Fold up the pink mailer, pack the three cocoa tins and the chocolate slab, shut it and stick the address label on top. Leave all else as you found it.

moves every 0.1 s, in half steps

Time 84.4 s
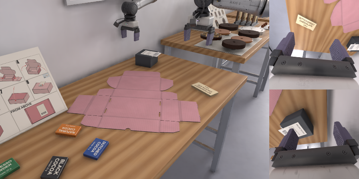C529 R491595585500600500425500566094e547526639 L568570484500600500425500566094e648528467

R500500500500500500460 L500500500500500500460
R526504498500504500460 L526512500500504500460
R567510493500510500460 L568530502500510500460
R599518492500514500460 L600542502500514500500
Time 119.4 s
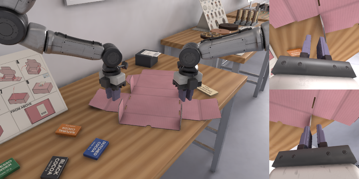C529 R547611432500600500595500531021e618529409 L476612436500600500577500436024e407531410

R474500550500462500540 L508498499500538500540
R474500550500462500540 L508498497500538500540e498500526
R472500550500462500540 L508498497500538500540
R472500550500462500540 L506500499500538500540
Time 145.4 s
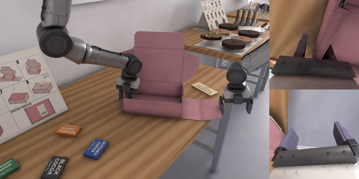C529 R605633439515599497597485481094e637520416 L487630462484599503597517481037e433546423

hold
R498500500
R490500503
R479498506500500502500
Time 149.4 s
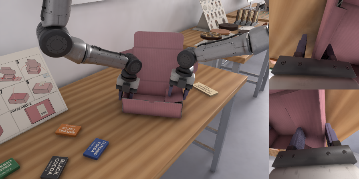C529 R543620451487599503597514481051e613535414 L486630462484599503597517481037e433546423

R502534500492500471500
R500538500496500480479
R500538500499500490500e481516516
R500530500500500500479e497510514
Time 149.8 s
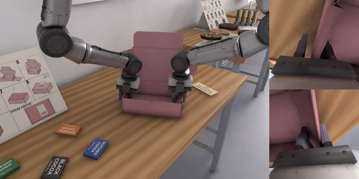C529 R546625451501600500598499481029e606538415 L487630462484599503597516481037e433545423

R502526500
R504522498
R506520499
R508518499500500500492
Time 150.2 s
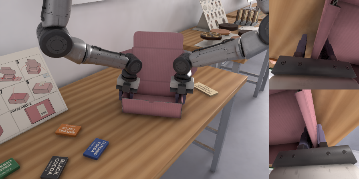C529 R548627450500600500598500481014e608538415 L487630462484599503597516481037e433546423

R508522499
R504524498500500500493
R504522498
R500522498500500500504
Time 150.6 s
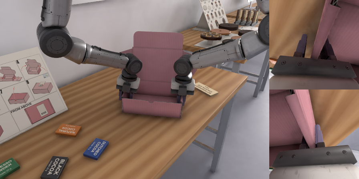C529 R548629450500600500598500481009e608538416 L487630462484599503597517481037e433546423

R500526498
R500528498
R502526500
R502522500500500500487
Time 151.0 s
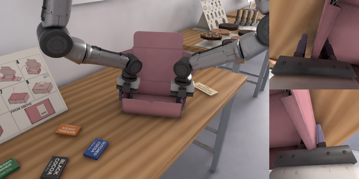C529 R548631450500600500598500481013e607539416 L487630462484599503597517481037e433546423

R504522498
hold
hold
hold
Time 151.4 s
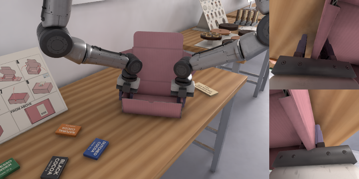C529 R548631450500600500598500481009e607539416 L487630462484599503597517481037e433546423

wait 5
R500522500500498500528
hold
hold
hold
hold
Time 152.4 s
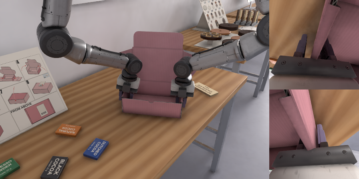C529 R548631450499600500598501481023e607539416 L487630462484599503597517481037e433546423

hold
hold
hold
R506520499499500492500
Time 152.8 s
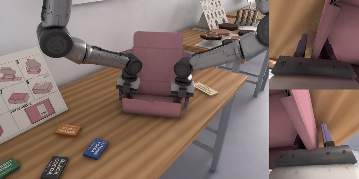C529 R548631450499600500598501481037e607539416 L487630462484599503597517481037e433546423

R510520497497500484500
R514518497496500478500
R516518497494500475500
R512518497496500480500
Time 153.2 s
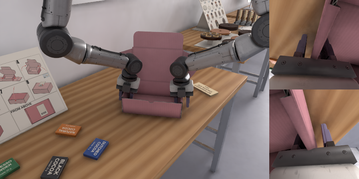C529 R550631450513599497597486481037e603540416 L487630462484599503597517481037e433546423

R508520499497500488500
R504524498
R504526498
R504526498
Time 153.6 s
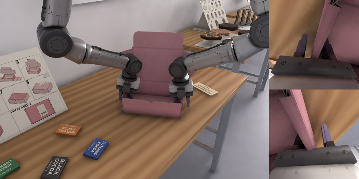C529 R551631450515599497597484481037e602540416 L487630462484599503597517481037e433546423

R504526498
hold
hold
hold
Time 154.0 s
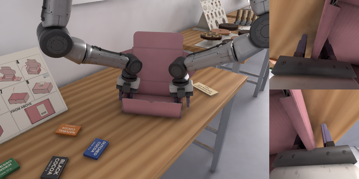C529 R551631450515599497597484481037e602540416 L487630462484599503597517481037e433546423

R504512498 L492506497
R504500498 L492496497
R504488498 L492488497
R502472500e514492497 L494478500500500500500
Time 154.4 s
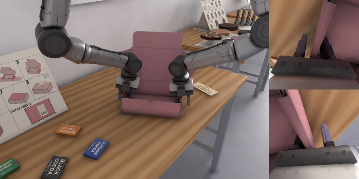C529 R551630450516599497597483481037e602540416 L486629462483599503597517481037e432546422

R496442502501500508500e531480489 L502446500499500492500
R494414501504500518538e546468478 L510416501496500482538
R492402501504500522500e550464474 L510402497496500478500
R490408501504500520500e544470478 L510406499496500480500
